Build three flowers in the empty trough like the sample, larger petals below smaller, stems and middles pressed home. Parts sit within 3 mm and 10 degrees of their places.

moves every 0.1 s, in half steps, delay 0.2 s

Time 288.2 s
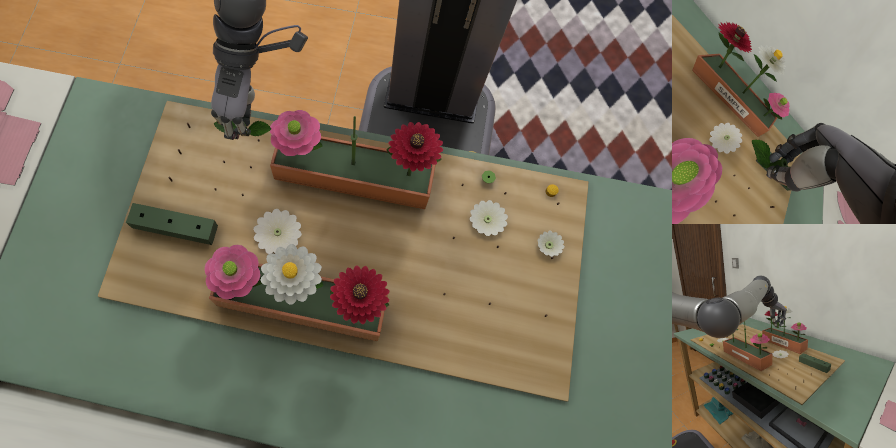C571 R461708366499600499471499404004t513531605i520546605m505549606r492536548e449675463

R628442502500494500500
R626446502502494498500
R614452501
R599458503500496498500
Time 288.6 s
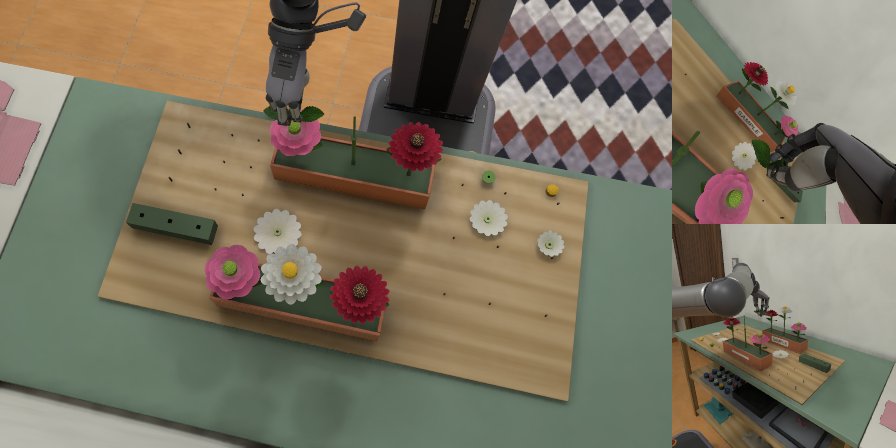C571 R482699366498600499474499403004t513531605i520546605m505549606r492536548e450665455

R582476505
R568490507
R542502504500498500500
R520508500
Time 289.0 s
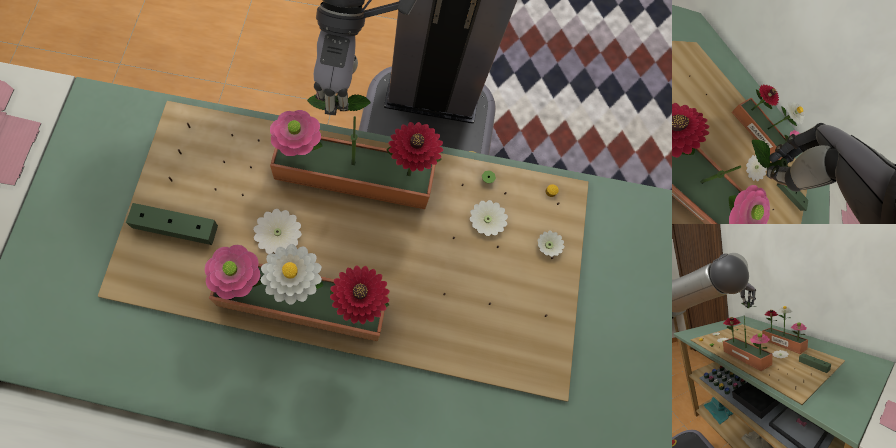C571 R499692367499600500476499403004t513531605i520546605m505549606r492536548e454653446

R506508499
R502508500
R502504500
hold
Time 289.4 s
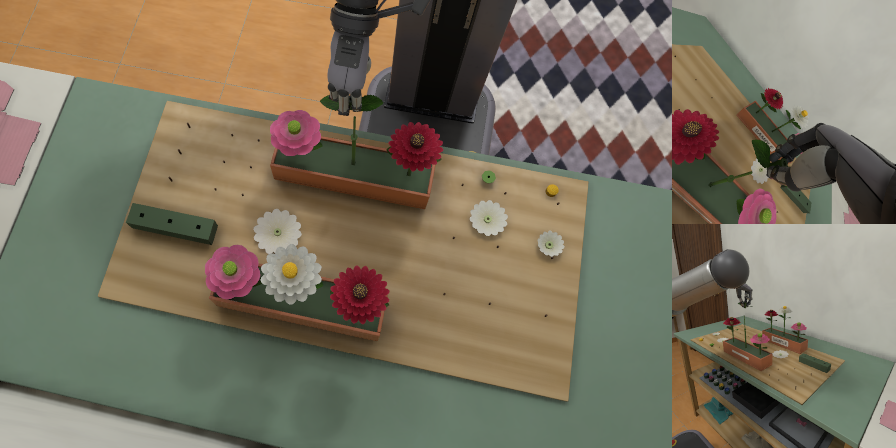C571 R502693366499600500477500403004t513531605i520546605m505549606r492536548e455650443

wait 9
R504502501
hold
hold
R511512504498506502500
R515520509493514505500
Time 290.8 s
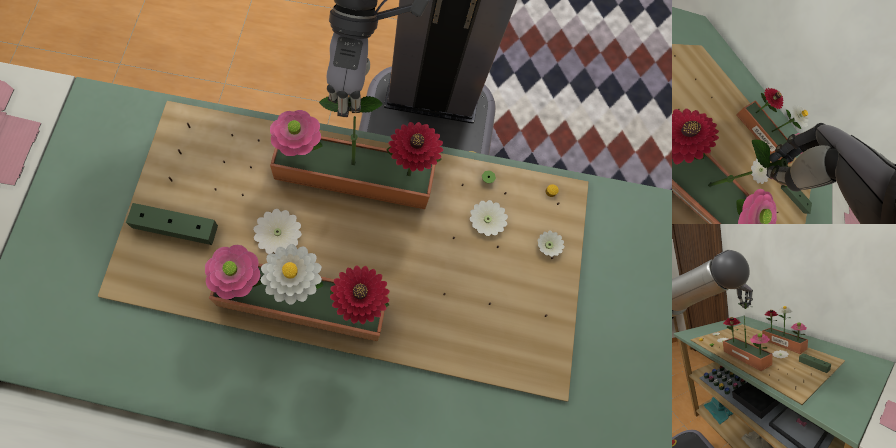C571 R502694366499600500477500403004t513531605i520546605m505549606r492536548e455650443

R517528509491518506500
R515530509491520506500
R511528504
R507524503
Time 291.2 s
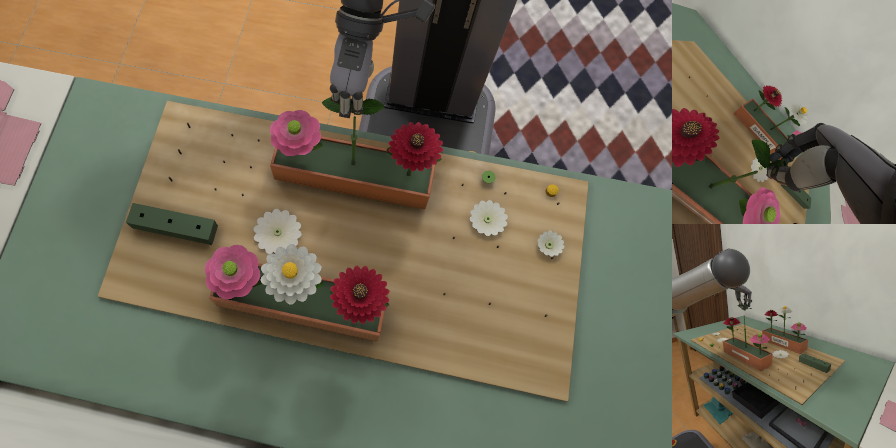C571 R503696367497600497471496404004t513531605i520546605m505549606r492536548e456649442

R504520503
R504518503
R504516501
R506516501
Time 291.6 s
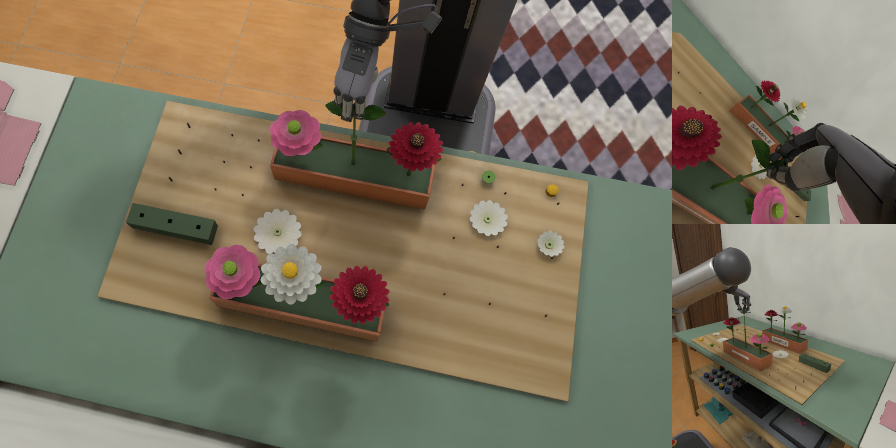C571 R504701367495600495466493406004t513531605i520546605m505549606r492536548e457649440

R504512501
R504510501
hold
hold
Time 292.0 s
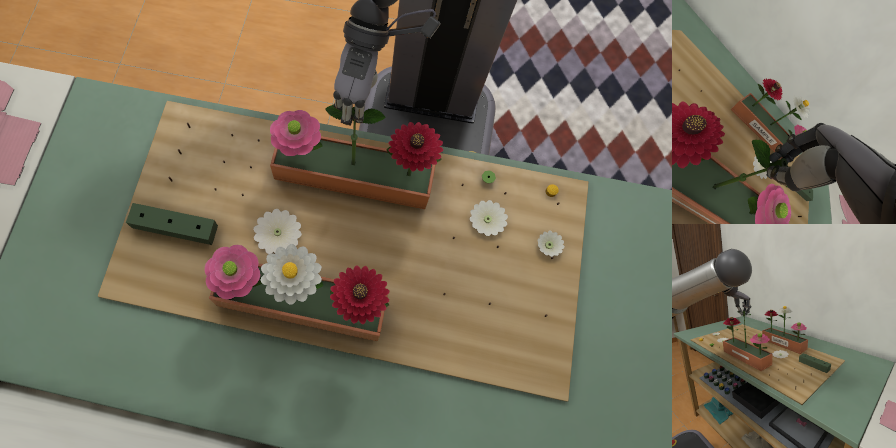C571 R504703367495600495466493406004t513531605i520546605m505549606r492536548e457649439

hold
R506514503
R506530503500502500500
R506548503
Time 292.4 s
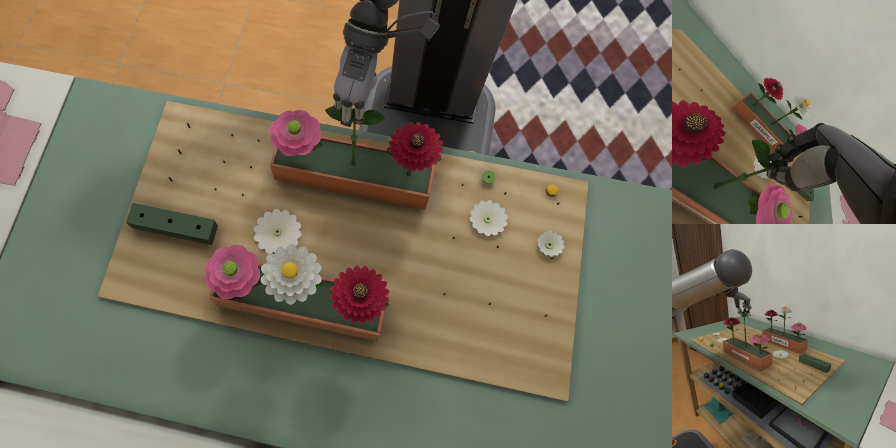C571 R503704367495600495466493406004t513531605i520546605m505549606r492536548e456650439

R504558501
R504562501e490536490
R504558503
R504542503t502508498m500493497
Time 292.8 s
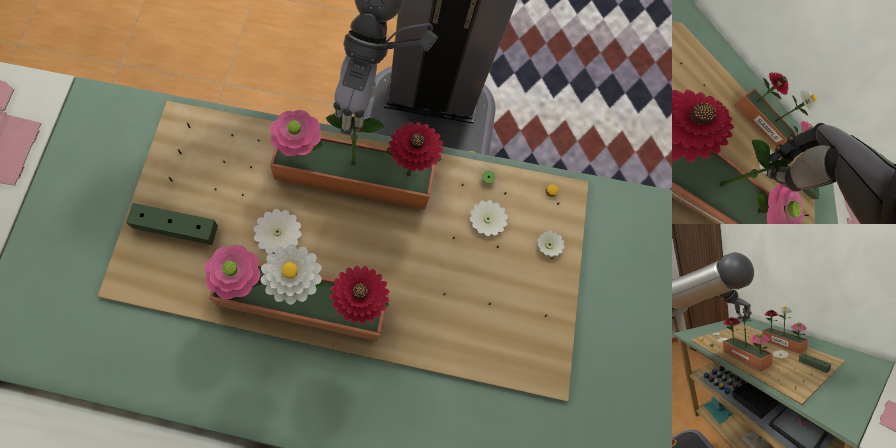C571 R503712367495600495465493407004t513531605i520546605m505549606r492536548e456651437

R504524503
hold
R506504501
hold
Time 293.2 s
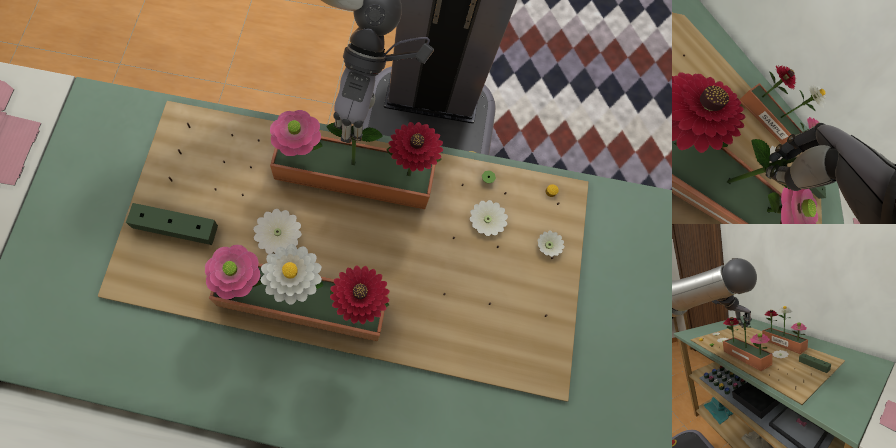C571 R503718367495600495465494407004t513531605i520546605m506549606r492536548e456654435

hold
hold
Rt500504499i499499500m500497499
Rt500501500i500500501m500499500
Rt500498500i500501500m500502500
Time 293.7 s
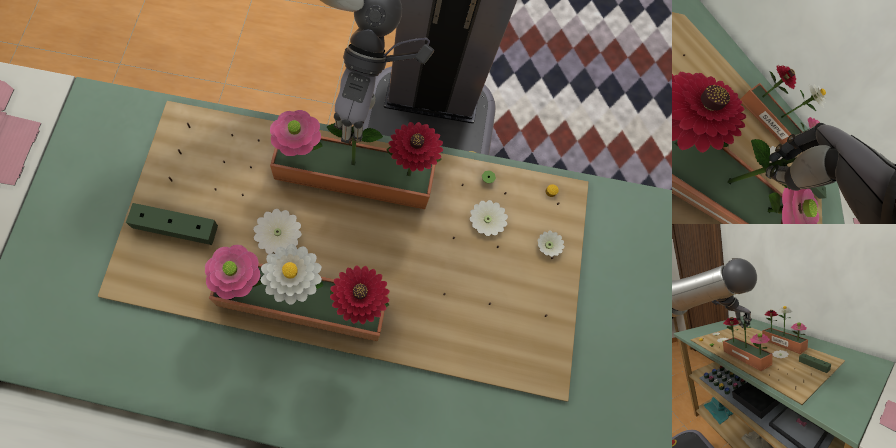C571 R503719367495600495465493407004t514531605i520546605m506549606r492536548e456655434

Rt500497500i500503500m500503500
Rt500496499i500504499m500504499
Rt500493499i500508499m500507499r500499502
Rt500491500i500510500m500507500r500499504
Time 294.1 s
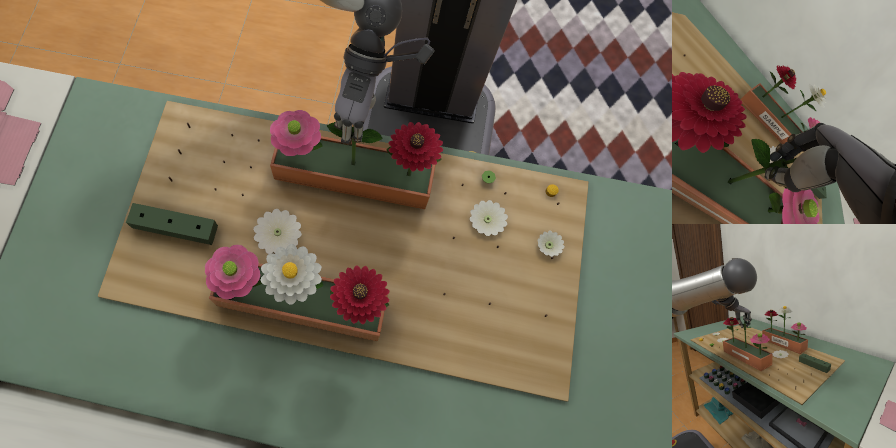C571 R504719367495600495465493407008t513529605i520548606m506551606r492536548e456655434

Rt500494500r500499505
Rm499502500r500499504
Rt499499500i500501500r500499503
hold
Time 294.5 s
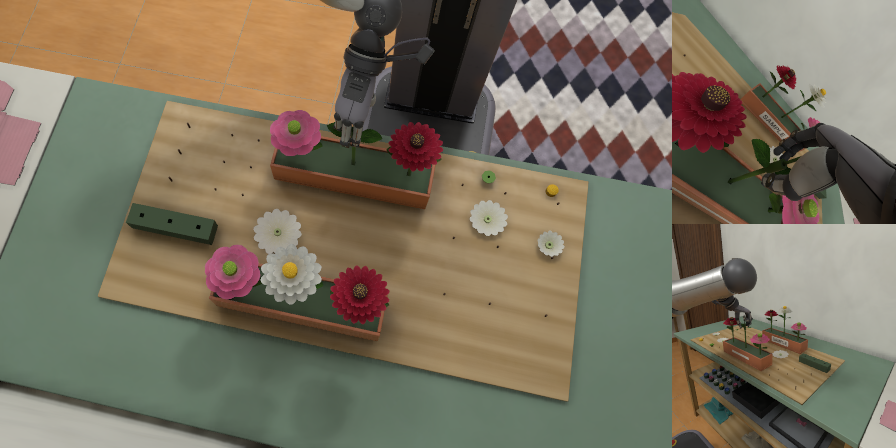C571 R504719367495600495465493407026t513520605i520558605m506559606r492534553e456655434

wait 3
R504482501t500494500i500507500m500507500
R504460501
R504438501502500500500
R506426501
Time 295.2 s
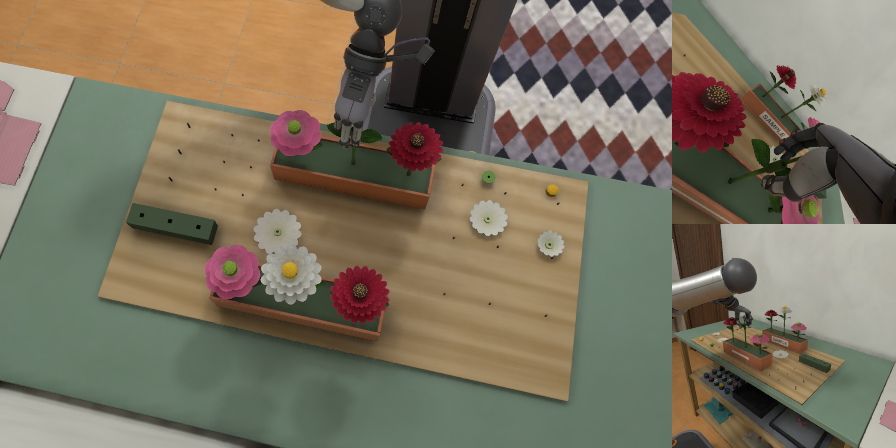C571 R503718367495600495465494407029t512518605i520560605m505561606r492534555e456654434

R516418501502498498500
R533418500502496498500
R567444499502488498500
R603476495504482501500e537464446
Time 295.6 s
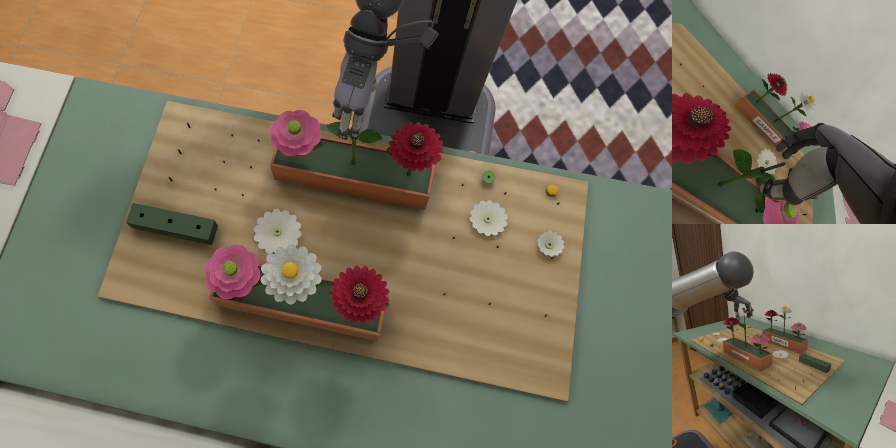C571 R504707367495600496465494406039t512514605i520566605m505566605r492534555e457650438

R627504494504474501500
R636518491502470498500
R636524493503466496500
R633528495503464496500e557492423
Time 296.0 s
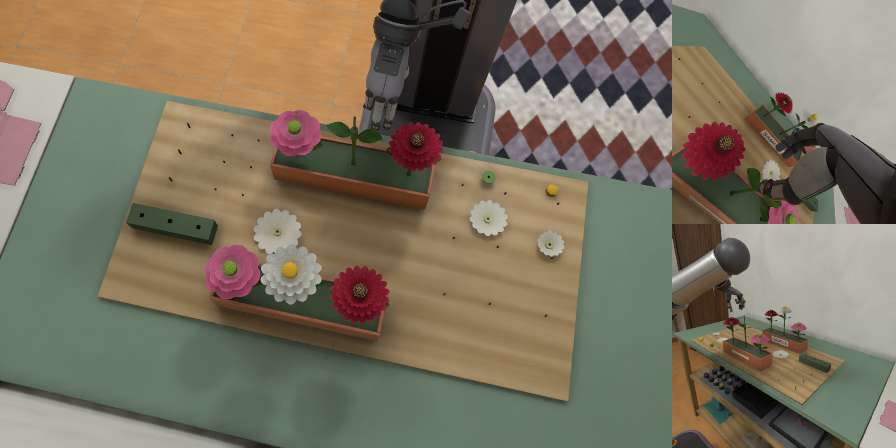C571 R518700367495600497474496404039t512514605i520566605m505566605r492534555e464641430

R631536496503462496500e557504423
R627548496502462498500e557518423
R619564496503462496500e553532427
R609578496503462496500e548544430
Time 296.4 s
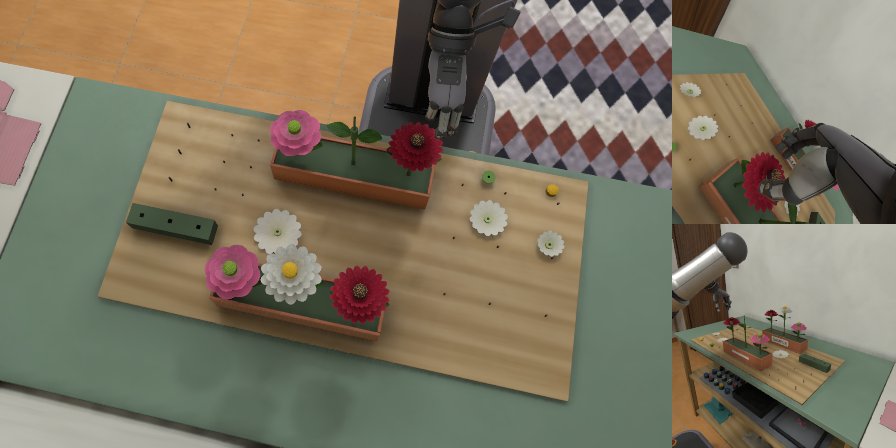C571 R540704365497600498494498400039t512514605i520566605m505566605r492534555e477637415

R592596497501462496500e539556434
R576610498500462498500e532568439
R557620499500466498500e525582446
R543626500500468498500
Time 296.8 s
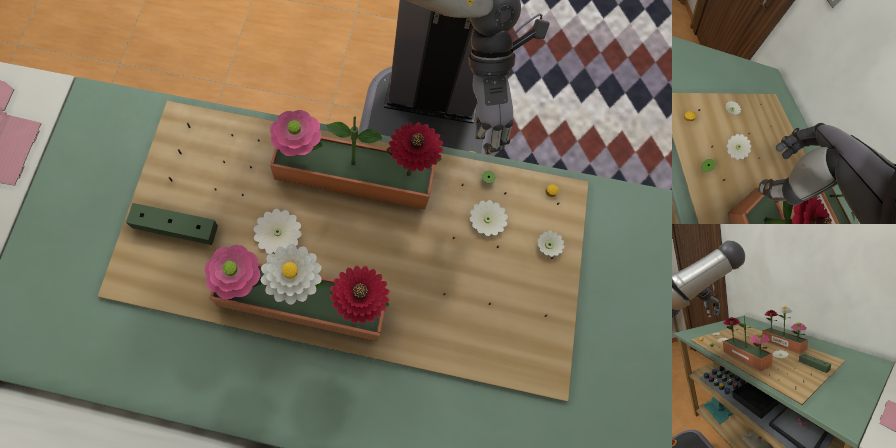C571 R559717365499600500517500401039t512514605i520566605m505566605r492534555e490642402

R528622501500474498500
R518610501498480500500
R512586502498486500500
R508560501
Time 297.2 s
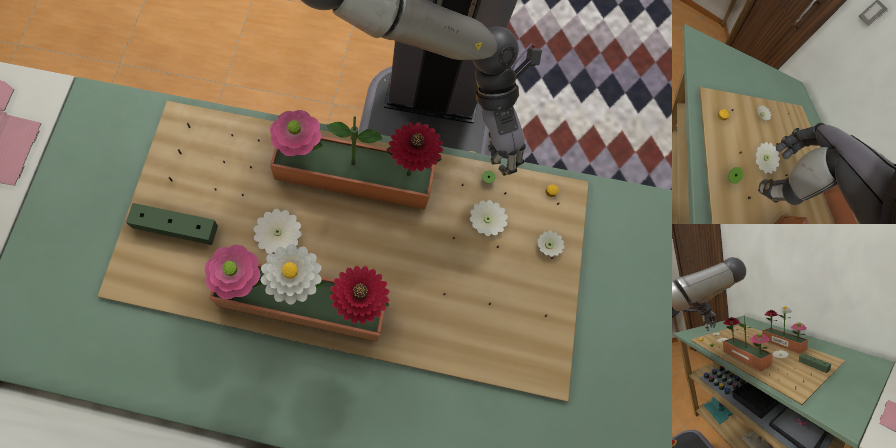C571 R568737364500600500536500407039t512514605i520566605m505566605r492534555e496655393

R504534501500496500500
R502518500
hold
hold
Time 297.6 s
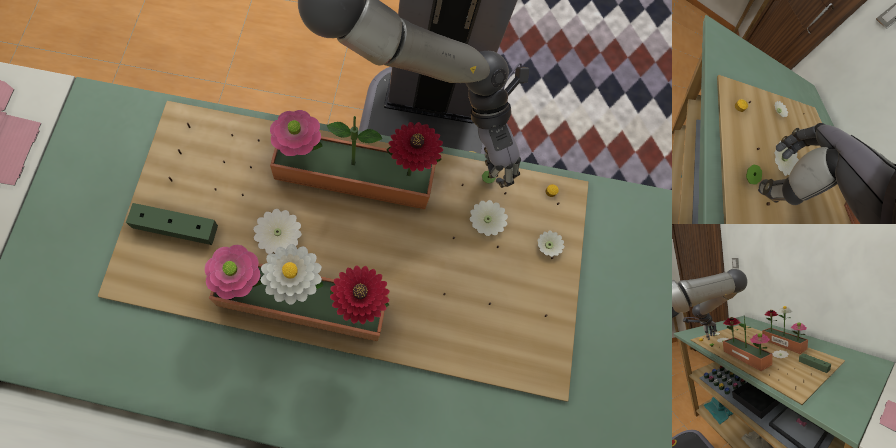C571 R569749364500600499541499409039t512514605i520566605m505566605r492534555e498664390

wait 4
R502502502
hold
hold
hold
R502514502
R501528504
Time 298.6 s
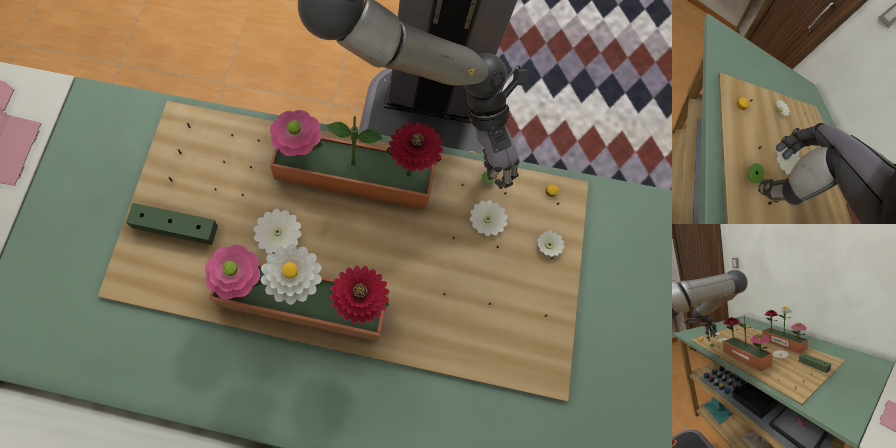C571 R568750364500600500542500409039t512514605i520566605m505566605r492534555e498664389

R501542504
R501550504
R502546502
R502536502
